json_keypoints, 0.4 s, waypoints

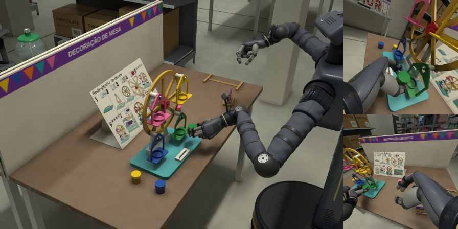R 444 -9 314, 9 68 -73, 99 -2 10, 20, tips 15 29 124, 24 64 126, 6 64 125, -10 40 66, -21 39 59. L 540 349 106, 87 -6 -50, -6 -100 1, 36, tips 14 -21 125, 24 -71 125, 6 -72 125, -10 -43 56, -22 -42 51. Base. Camera 2 1584 1049, 39 -75 -54, -89 -47 0
{"right": {"points": [433.3, -90.7, 401.0, 424.1, -8.5, 311.8, 463.5, -9.4, 315.8], "thumb": [15.4, 29.5, 124.3], "index": [24.1, 63.9, 125.5], "middle": [6.3, 64.3, 125.0], "ring": [-9.8, 39.9, 66.0], "little": [-21.3, 39.4, 59.4]}, "left": {"points": [436.2, 355.7, 165.8, 538.3, 320.9, 106.4, 541.9, 376.3, 106.1], "thumb": [14.3, -20.8, 124.6], "index": [24.0, -71.0, 125.5], "middle": [5.7, -71.7, 124.8], "ring": [-9.9, -43.3, 55.8], "little": [-21.6, -41.7, 51.3]}, "base": [0.0, 0.0, 0.000]}

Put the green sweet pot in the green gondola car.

{"right": {"points": [433.3, -90.6, 400.9, 424.0, -8.5, 311.7, 463.5, -9.3, 315.7], "thumb": [15.4, 29.4, 124.7], "index": [24.1, 64.5, 125.7], "middle": [6.3, 64.2, 124.9], "ring": [-9.8, 39.7, 66.1], "little": [-21.2, 39.3, 59.1]}, "left": {"points": [460.6, 355.8, 162.5, 562.3, 327.9, 101.7, 564.9, 368.4, 101.1], "thumb": [15.2, -28.7, 123.5], "index": [23.0, -68.0, 124.5], "middle": [5.7, -68.2, 123.8], "ring": [-10.1, -42.7, 56.1], "little": [-21.4, -41.5, 51.0]}, "base": [-0.1, 0.0, 0.000]}
